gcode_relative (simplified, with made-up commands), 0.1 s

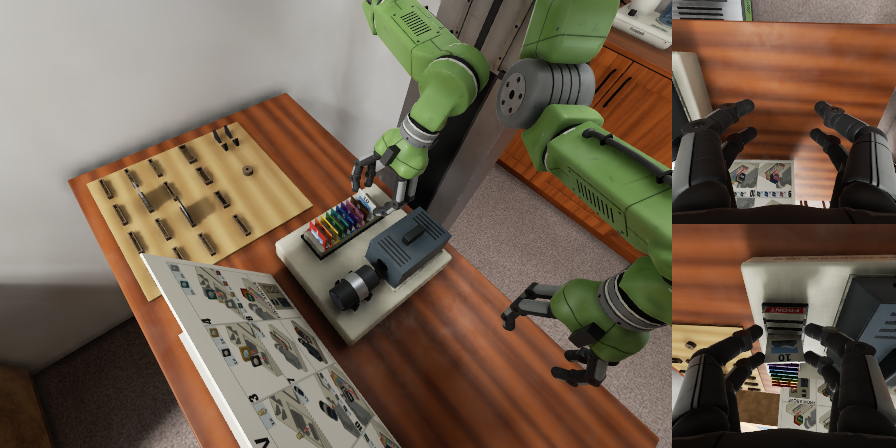R 259 84 114, 29 -11 -95, 0 99 -11, 46, tips 19 -31 146, 18 31 147, -18 32 147, -18 -31 147. L 258 444 150, 0 0 -100, 0 100 0, 67, tips 18 41 146, 18 -41 146, -18 -41 146, -18 41 146. Base. Camera 600 329 623, -39 -39 -83, -78 62 8

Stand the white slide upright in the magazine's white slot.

T1 G91 G1 X0.2 Y-0.1 Z-1.6 A1.0 B0.1 C0.0 S46.2
T2 G91 G1 X0.0 Y0.0 Z0.0 A0.0 B0.0 C0.0 S67.0
